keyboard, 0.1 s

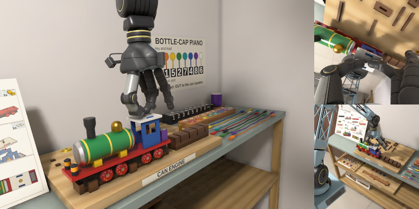R -41 124 537, 0 100 -3, 43 2 90, 8, tips 0 -18 158, 30 111 168, 0 13 160, -30 110 168. Camera 280, -1 19 98, 100 6 0

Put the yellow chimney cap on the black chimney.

> z4 index 0 3 -2 ring 0 2 -2
